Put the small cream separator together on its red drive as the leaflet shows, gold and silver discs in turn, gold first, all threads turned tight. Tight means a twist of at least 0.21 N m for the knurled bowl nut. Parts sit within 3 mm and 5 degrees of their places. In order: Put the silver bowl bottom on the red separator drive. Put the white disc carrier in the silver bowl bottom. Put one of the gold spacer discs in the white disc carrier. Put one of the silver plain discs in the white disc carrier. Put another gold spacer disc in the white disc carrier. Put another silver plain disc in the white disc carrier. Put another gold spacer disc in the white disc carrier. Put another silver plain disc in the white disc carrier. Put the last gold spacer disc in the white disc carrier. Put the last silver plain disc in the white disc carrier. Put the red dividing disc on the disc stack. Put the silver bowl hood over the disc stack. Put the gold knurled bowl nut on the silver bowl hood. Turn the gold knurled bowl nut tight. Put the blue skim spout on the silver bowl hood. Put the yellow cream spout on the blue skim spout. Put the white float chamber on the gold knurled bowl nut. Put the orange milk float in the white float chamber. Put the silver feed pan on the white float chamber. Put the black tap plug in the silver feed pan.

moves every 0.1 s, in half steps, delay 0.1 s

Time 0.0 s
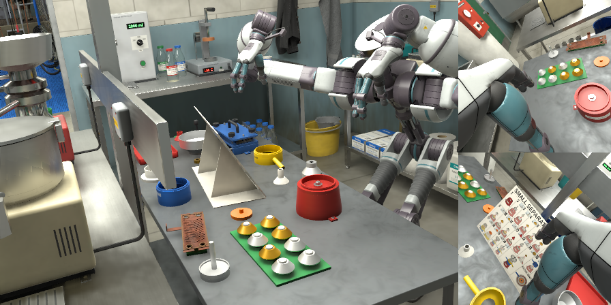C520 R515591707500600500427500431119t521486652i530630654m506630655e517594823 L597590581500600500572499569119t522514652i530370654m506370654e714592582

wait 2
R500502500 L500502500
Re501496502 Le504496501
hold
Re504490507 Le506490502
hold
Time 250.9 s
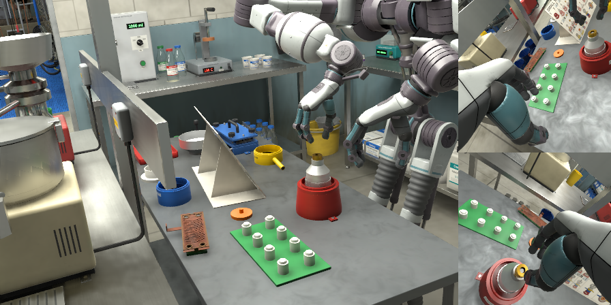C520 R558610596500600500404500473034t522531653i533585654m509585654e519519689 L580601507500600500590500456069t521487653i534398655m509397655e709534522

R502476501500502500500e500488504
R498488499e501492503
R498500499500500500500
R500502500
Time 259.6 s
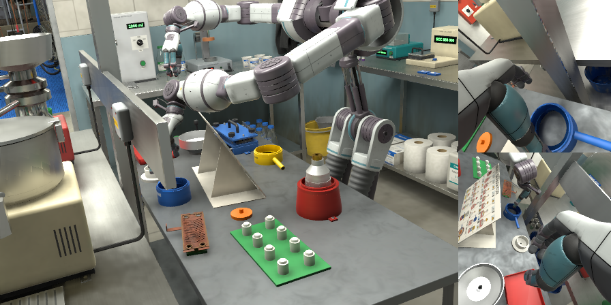C520 R435581766500600500472499404034t522531653i534585654m509585654e522532866 L432641639500600500536500593119t521523646i530361648m506360649e530566593

hold
hold
Le496492498
L500500500e488464498
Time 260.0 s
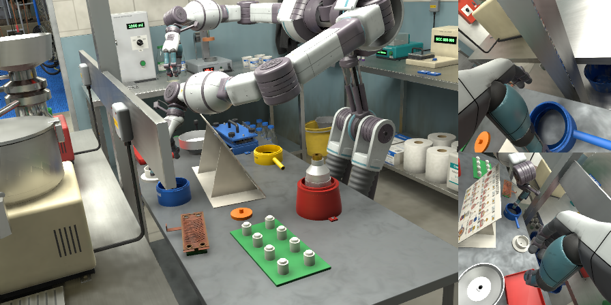C520 R435581766500600500471500404034t522531653i534585654m509585654e522532866 L432642639500600500537500593119t521523646i530361648m506360649e531567593

Le480436498
Le478422504
Le476422507
Le475422512
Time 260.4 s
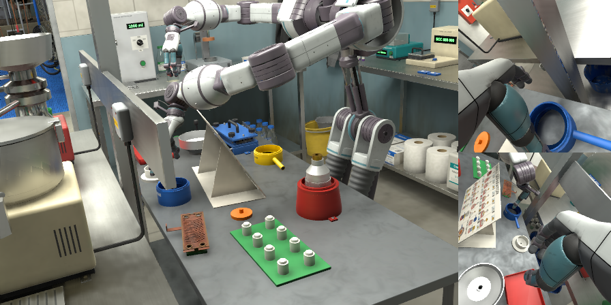C520 R435581766500600500471500404034t522531653i534585654m509585654e522532866 L432642639500600500537501593119t521523646i530361648m506360649e527556593

Le477422517
Le476420523
L500498500e476422528
Le476426532
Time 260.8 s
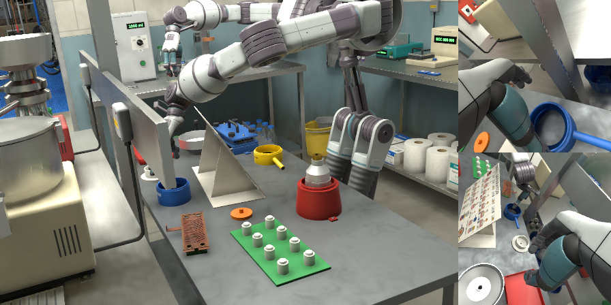C520 R435581766500600500471500404034t522531653i534585654m509585654e522531866 L432642639500600500537500593119t521523646i530361648m506360649e522539597

Le477424538
Le478426545
Le480430550
Le479432555
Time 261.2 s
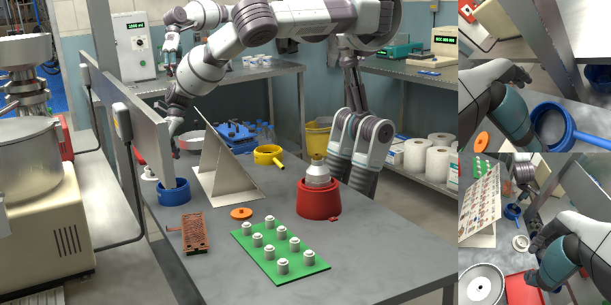C520 R435581766500600500471500404034t522531653i534585654m509585654e522532866 L432643639500600500537500593119t521523646i530361648m506360649e517524604

Le481434560
Le482442563
L498496499e489458546
Le493482521
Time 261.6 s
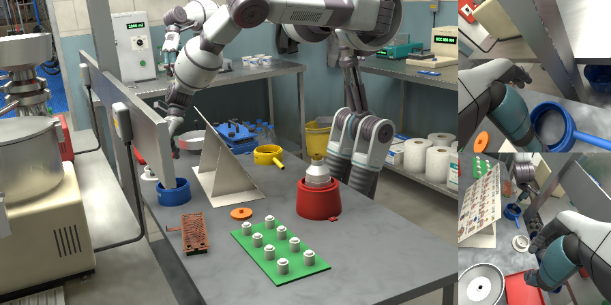C520 R435581766500600500471500404034t522531653i534585654m509585654e522531866 L432642639500600500537500593119t521523646i530361648m506360649e513511616

hold
hold
hold
L506518501e502524488
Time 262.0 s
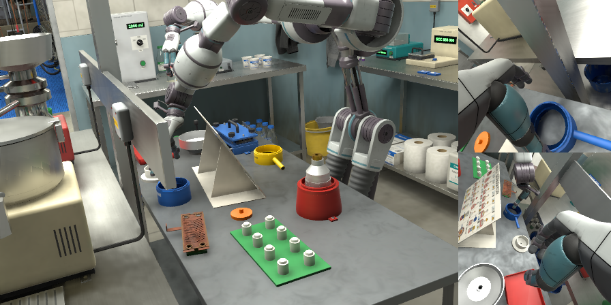C520 R435581766500600500471500404034t522531653i534585654m509585654e522532866 L432642639500600500537500593119t521523646i530361648m506360649e513508619

L512540504e503552474
L512556502501498498500e504576463
L509562500e505588462
L505562498e506586467
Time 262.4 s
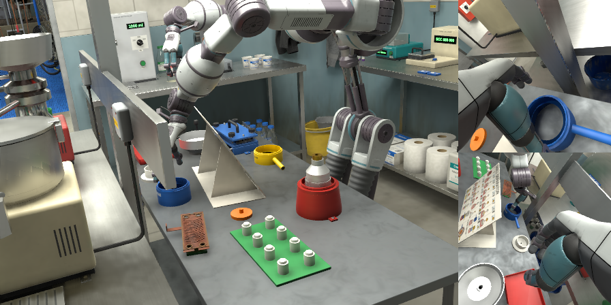C520 R435581766500600500471500404034t522531653i534585654m509585654e522531866 L435651640501600500536500593119t521523646i530361648m506360649e513517615

L503554499e507576474
L502546501e509568480
L502538501e510562482
L500528500e509550487
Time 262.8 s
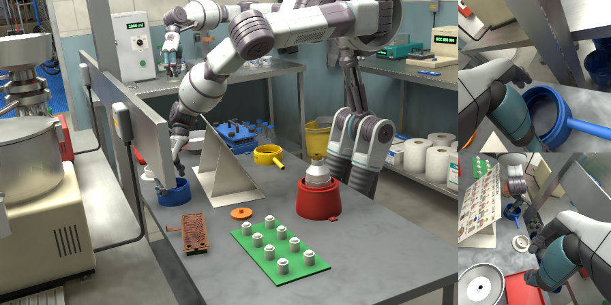C520 R435581766500600500471500404034t522531653i534585654m509585654e522532866 L435662639501600500536500593119t521523646i530361648m506360649e514534609

L500524500e507538492
L500516500e503522495
hold
hold
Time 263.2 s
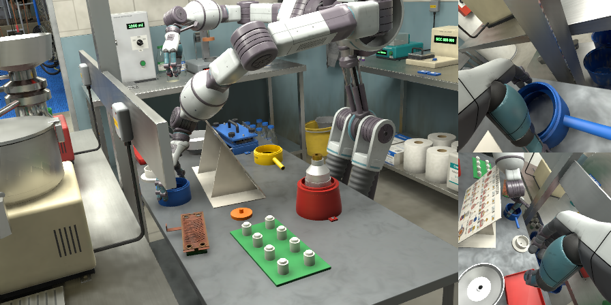C520 R435581766500600500471500404034t522531653i534585654m509585654e522532866 L435666640501600500536500593119t521523646i530361648m506360649e516542607

hold
Lt500499501i500503502m500501501
Lt500496503i500506503m500504503
Lt500495503i500507504m500505503
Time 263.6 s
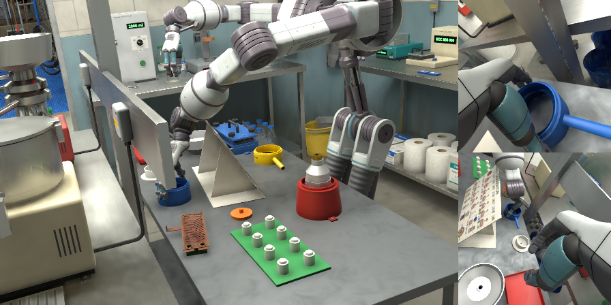C520 R435581766500600500471500404034t522531653i534585654m509585654e522532866 L435665640501600500536500593119t521523647i530362649m506361649e516542607

Lt500494503i500506503m500505503
Lt500494503i500506503m500505503
Li500501500m500505502
Lt500499500m500505501
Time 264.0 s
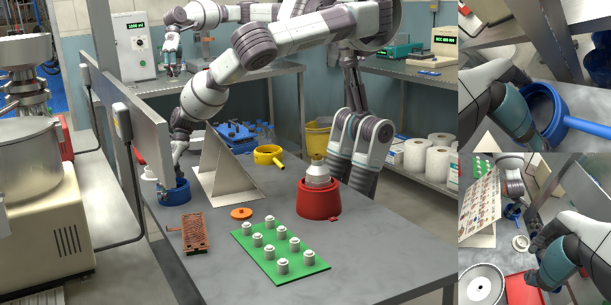C520 R435581766500600500471500404034t522531653i534585654m509585654e522532866 L435665640501600500536500593119t521518650i529369653m506367654e516542607

Lt501500499m500505500
hold
Li500499500m500506500
Lm500506501
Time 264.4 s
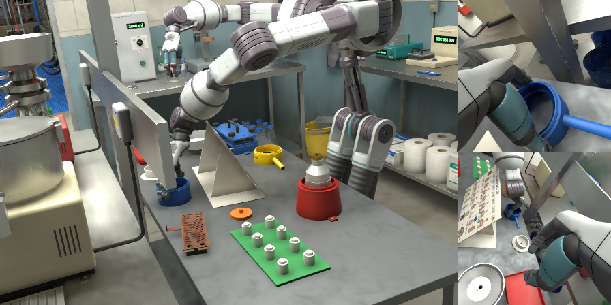C520 R435581766500600500471500404034t522531653i534585654m509585654e522532866 L435666640501600500536500593119t522517650i530368652m506373654e516542607

Lm500506501
Lt500497501i500504501m500502500
Lt500487503i500510503m500503500
Lt500478505i500514504m500506501
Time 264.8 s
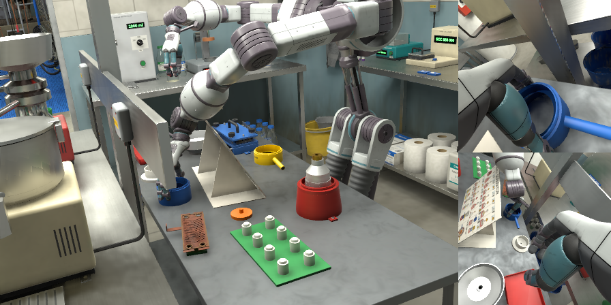C520 R435581766500600500471500404034t522531653i534585654m509585654e522532866 L435665640501600500536500593119t522517650i530370653m506378654e516542607

Lt500479504i500513503m500509500
Lt500478505i500516504m500513500
Li499515504
Li499513504
Lm500511500
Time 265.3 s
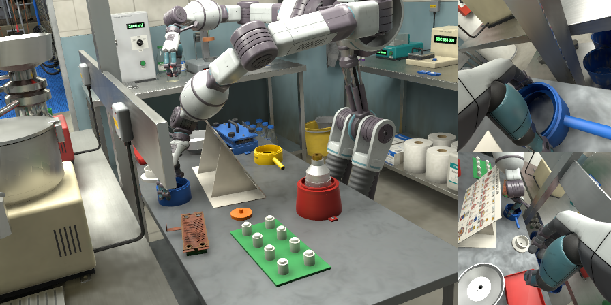C520 R435581766500600500471500404034t522531653i534585654m509585654e522532866 L435665640501600500536500593119t522515651i530372654m506378655e516542607

L500504500498500499500
L500504500
L500500500m501508500
L502480501e512508482
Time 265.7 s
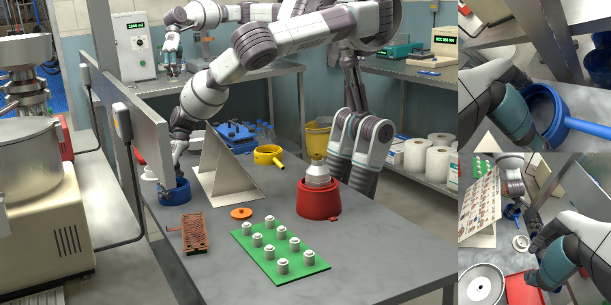C520 R435581766500600500471500404034t522531653i534585654m509585654e522532866 L435665640501600500536500593119t521517650i530372654m505379655e516542607

L500452500e524514463
L498422499e526496457
L501402498e518464467
L502394501e513442475
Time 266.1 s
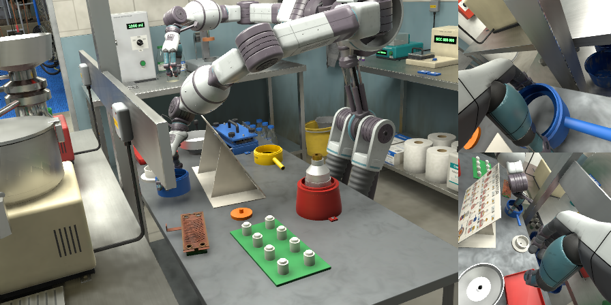C520 R435581766500600500471500404034t522531653i534585654m509585654e522532866 L435654639501600500536500593119t522517650i530372654m505379655e520543601

L499392502e512434482
L499398502e511438483
L499398502e510440485
L500396500e512438486
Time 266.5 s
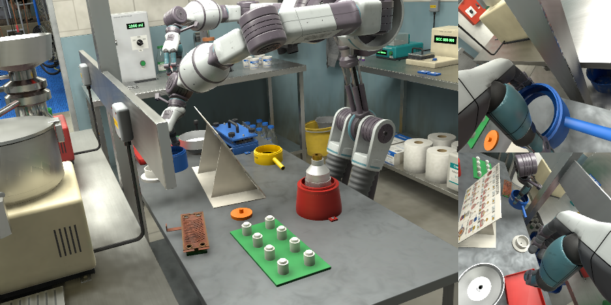C520 R435581766500600500471500404034t522531653i534585654m509585654e522532866 L435631640500600499536500593119t522517650i530372654m505379655e522530596

L501396498e516438488
L508396498e519440485
L516396495e524440481
L530404491500502500500e532442474
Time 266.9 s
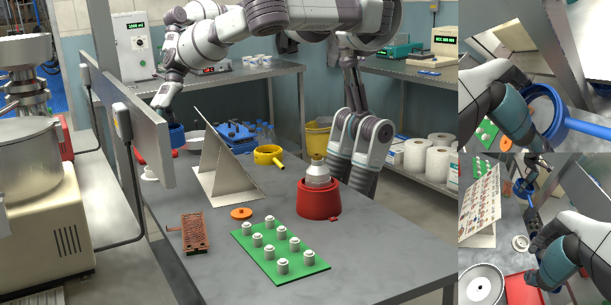C520 R435581766500600500471499404034t522531653i534585654m509585654e522532866 L436609639500600499536500593119t522517650i530372654m505379655e526517593

R500500500 L540414485500504500500e541446465
L539436487501518498500e546456461
L536464488501530498500e545474458
L532478488501536498500e550480454
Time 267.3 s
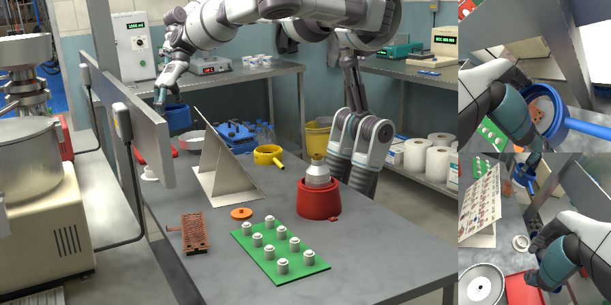C520 R435581766500600500471499404034t522531653i534585654m509585654e522532866 L444594637501600499544500590119t522517650i530372654m505379655e534506586

L532478488500538500500
L533482489500538500500
L536484488500538500500
L539488487501536498500
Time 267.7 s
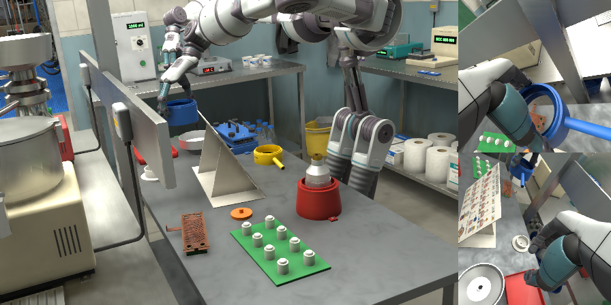C520 R435581766500600500471499404034t522531653i534585654m509585654e522532866 L450590634500600499567501574119t522517650i530372654m505379655e545503576

L540492485503536499500e563496455
L540494485502538501500e568496455
L543494484502538501500
L547498484501536498500t502474505i498515503m501509500
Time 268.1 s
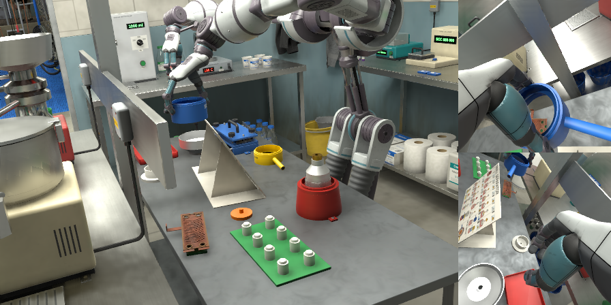C520 R435581766500600500471499404034t522531653i534585654m509585654e522532866 L459588631500600499585501553119t522517650i530372654m505379655e558502567

L548502483501536498500
L548502483500538500500
L548504483502538501500e577510462
L548502483503538499500
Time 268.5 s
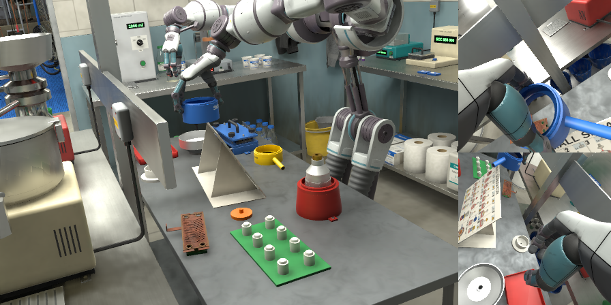C520 R435581766500600500471499404034t522531653i534585654m509585654e522532866 L469588628500600498596501528119t523518650i530371654m505380655e573504558

L548502483501536498500
L548502483501536498500t499474505
L548504483501538498500
L548502483503538499500e571508482
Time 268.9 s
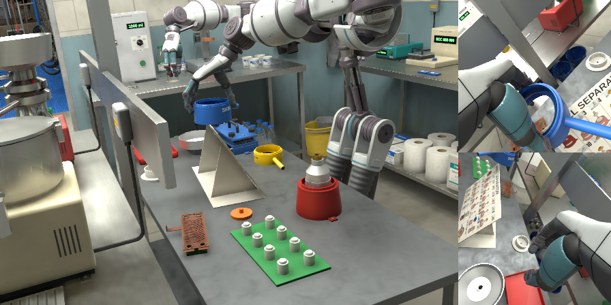C520 R435581766500600500471499404034t522531653i534585654m509585654e522532866 L479589625500600498600500501119t523518650i530371654m505380655e588507551

L548502483503536499500
L548502483501536498500
L548504483501538498500
L546502482501538498500
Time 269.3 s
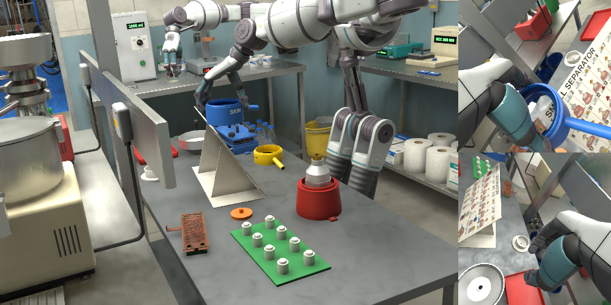C520 R435581766500600500471499404034t522531653i534585654m509585654e522532866 L489590621500600499596500473119t523518650i530371654m505380655e603509548

L546502482501536498500t498474505m502508500
L548502483501536498500
L548502483501538498500e551516494
L548502483501538498500e546518495
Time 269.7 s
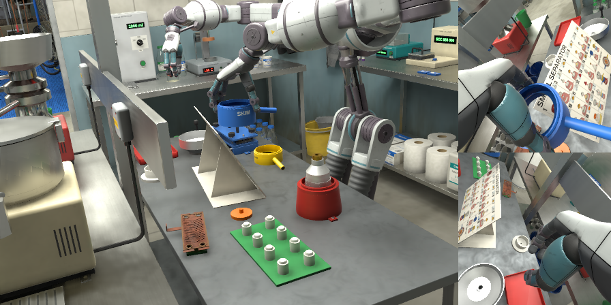C520 R435581766500600500471499404034t522531653i534585654m509585654e522532866 L499590618499600499585500448119t522518650i530371654m506380655e615514545

L546502482501536498500e540520497
L548504483499536497500e535520498
L548502483499538497500e532518499
L548502483501538498500e530516500
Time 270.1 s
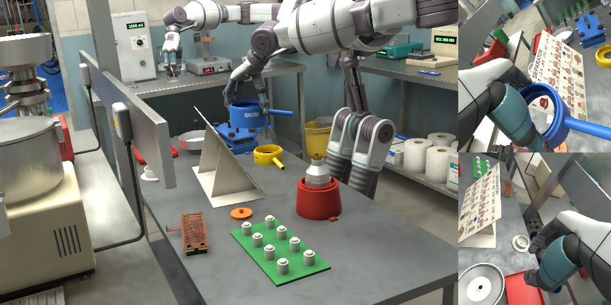C520 R435581766499600500471499404034t522531653i534585654m509585654e522532866 L509591614498600499568500427119t522518650i530371654m506380655e625518545

L548504483502538496500
L548502483500538496500
L547500484499538497500
L549502485499538497500
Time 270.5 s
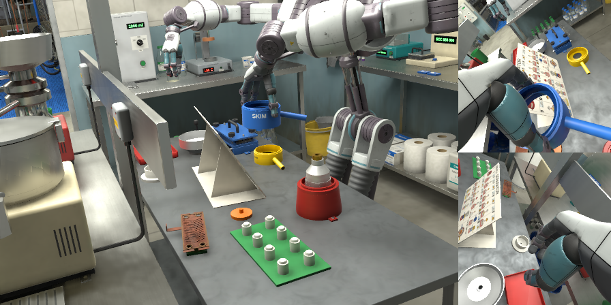C520 R435581766500600500471499404034t522531653i534585654m509585654e522532866 L519591610498600500545501411119t522518650i530371654m506380655e631522545

L550504484500538496500
L548504483500538496500
L548502483499538497500
L548502483499538497500e511498501
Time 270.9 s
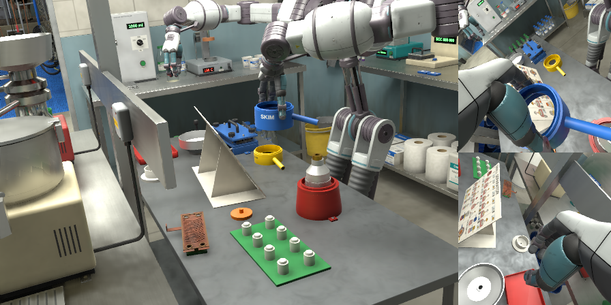C520 R435581766500600500471499404034t522531653i534585654m509585654e522532866 L529592607498600500519501402119t522518650i530371654m506380655e635524545

L548504483499538497500
L548502483499538497500
L547504484498538495500
L540504485498538495500
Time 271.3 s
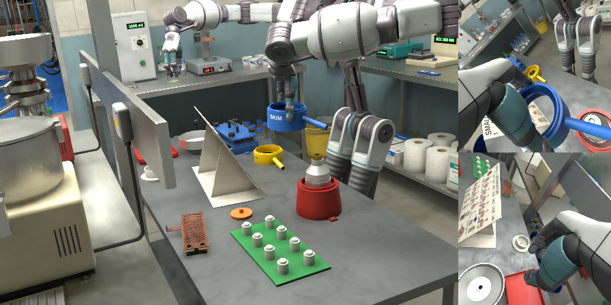C520 R435581766500600500471500404034t522531653i534585654m509585654e522531866 L540593603498600501491501400119t522518650i530371654m506380655e639525545

L533506489499538497500
L528508490499538497500
L528510490497536496500
L533518489497530496500
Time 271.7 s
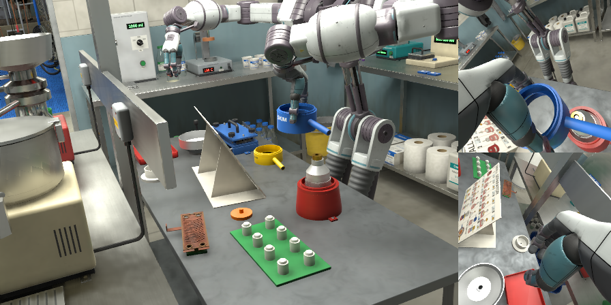C520 R435581766500600500471500404034t522531653i534585654m509585654e522531866 L546594601499600501465501406119t522518650i530371654m506380655e638526545

L542530486499522497500
L545550484498512499500
L545564484e531512505
L533562489e520508504
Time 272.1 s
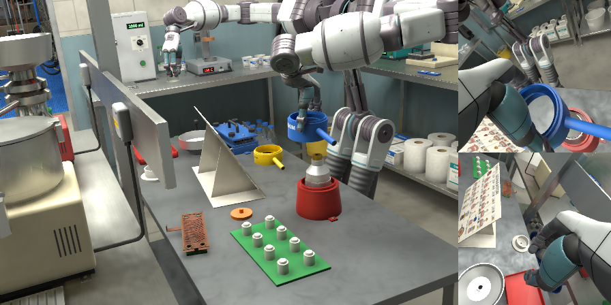C520 R435581766500600500471499404034t522531653i534585654m509585654e522531866 L555603598500600501452500412119t522518650i530371654m506380655e641528546

L517548493e508510502
L505526498e502510501
Le500504500
hold
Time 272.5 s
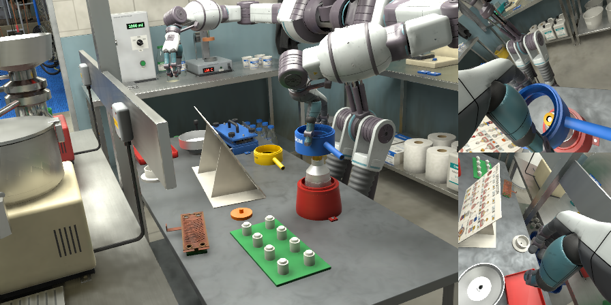C520 R435581766500600500471500404034t522531653i534585654m509585654e522532866 L559611597500600501452500412119t522518650i530371654m506380655e644530546

hold
L505514498499502497500
L510534499498504495500
L508552498497502496500t500475505i497516504
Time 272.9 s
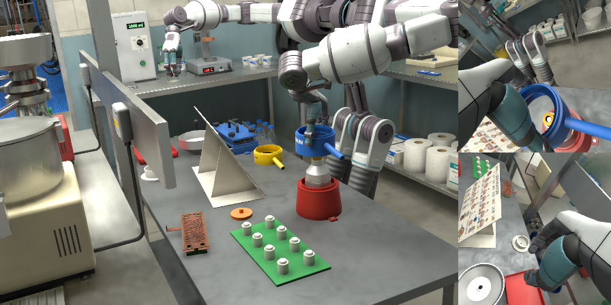C520 R435581766500600500471500404034t522531653i534585654m509585654e522532866 L559613597501600500452501413119t522518650i530371654m506380655e644530546

L503560499
L500566500
L500566500
L500562500
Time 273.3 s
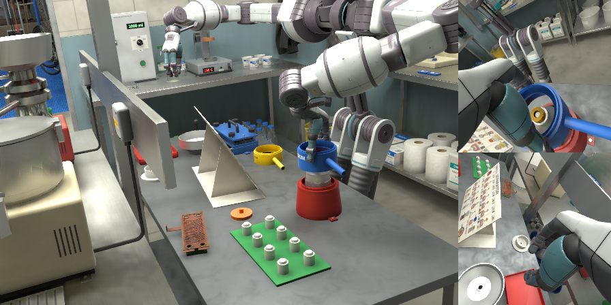C520 R435581766500600500471500404034t522531653i534585654m509585654e522532866 L560627597502600499451500413119t522518650i529372654m506380655e640532545

L500558500
L500544500
L502532501
L502522501
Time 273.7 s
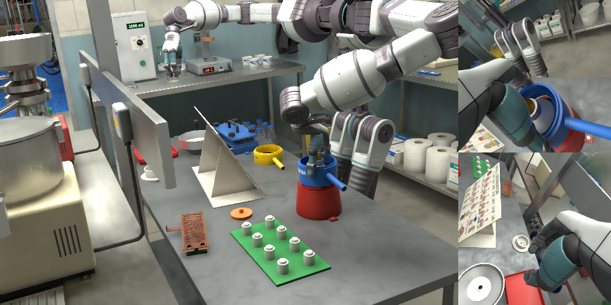C520 R435581766500600500471500404034t522531653i534585654m509585654e522532866 L560638597502600499451501413119t522518650i529372654m506380655e636535545

L500518500
L500510500
hold
hold
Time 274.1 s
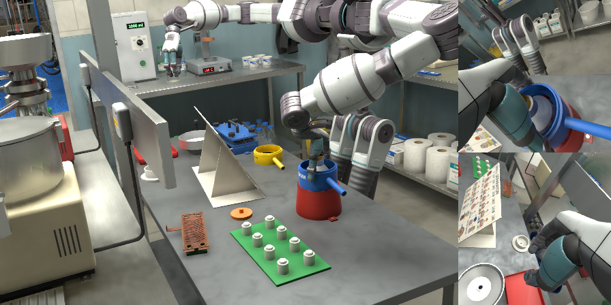C520 R435581766500600500471500404034t522531653i534585654m509585654e522532866 L560641597502600499451500413119t522517650i529372654m506380655e634536544

Lt500488503i499507502m501504500
Lt501500500i500499500m500501500
Lt500501500m500499500
L500500500501500498500
Lt499499500i500499500m500499500
L500496500t500499500m500498500
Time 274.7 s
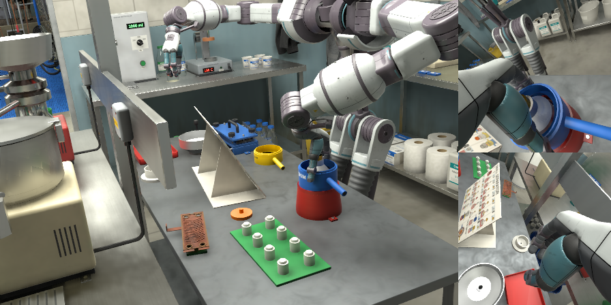C520 R435581766500600500471500404034t522531653i534585654m509585654e522532866 L560641597502600499451500413119t522522649i530371654m506378655e635536544

L500482500t500501500i500493497m500495500
L500462500t500501499i500492495m500487497
L500442500t500503497i500490493m500486495
L500430500t499502498i500494496
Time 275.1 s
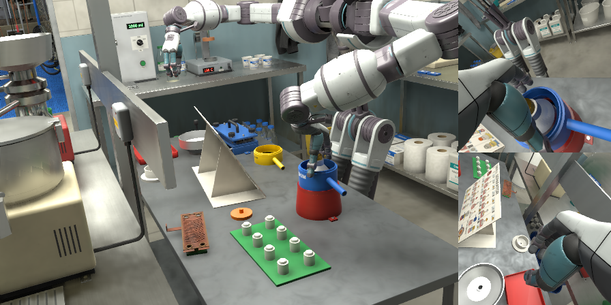C520 R435581766500600500471500404034t522531653i534585654m509585654e522532866 L560635597502600499451500413119t522523648i530364650m505369653e636535545

L500428500
L500428500i500501501
L500428500t500499500
L500428500i500503502
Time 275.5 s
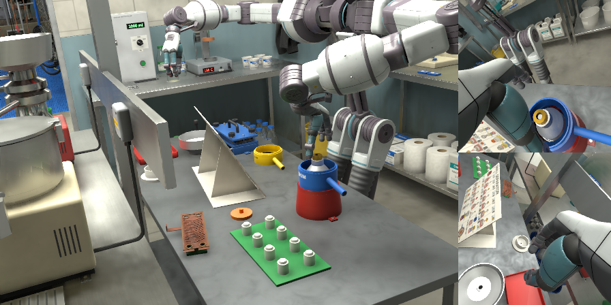C520 R435581766500600500471499404034t522531653i534585654m509585654e522532866 L560620597502600499451500413119t521524647i530360648m505362650e642533546

L500426500
L500430500t500499500
L500442500
L500458500
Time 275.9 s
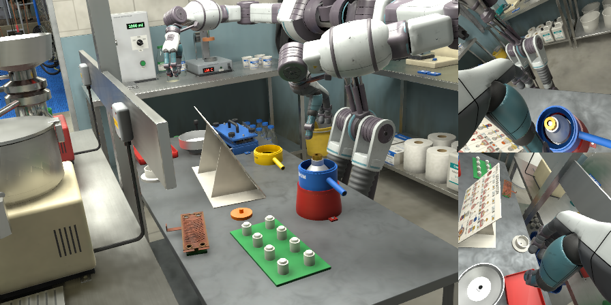C520 R435581766500600500471499404034t522531653i534585654m509585654e522532866 L560605597502600499451500413119t521522648i530363649m505362650e646532546

L498478499
hold
hold
hold
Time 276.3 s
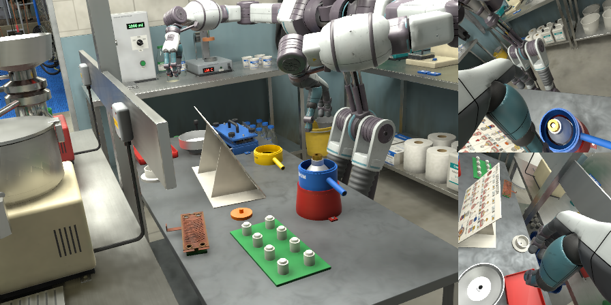C520 R435581766500600500471500404034t522531653i534585654m509585654e522532866 L560601597502600499451500413119t521522647i530363649m505362650e646531546

hold
Rt499492502i500512501m500505501
Rt497468501i500538496m500520500
Rt498448493i498558486m499548493
Rt500439478i496559476m497563480
